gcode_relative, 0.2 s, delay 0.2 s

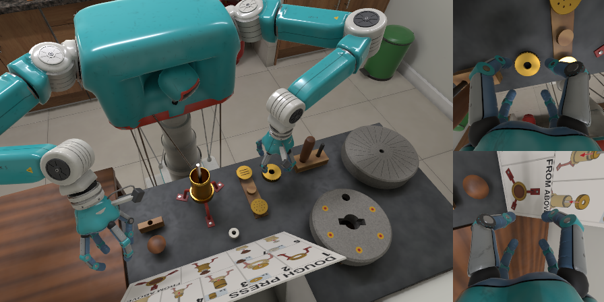R 516 -246 167, 57 4 -82, 54 -77 34, 58, tips 0 -36 123, 36 0 123, 0 36 123, -36 0 123. L 390 206 79, 2 -1 -100, 45 -89 1, 71, tips 0 42 123, 42 0 123, 0 -42 123, -42 0 123. Base. Camera 772 -101 769, -55 23 -81, 38 92 0

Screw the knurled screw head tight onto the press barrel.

T1 G91 G1 X0.0 Y0.0 Z0.0 A0.0 B0.0 C0.0 S58.3
T2 G91 G1 X0.8 Y0.1 Z-0.6 A0.0 B0.0 C0.0 S71.4
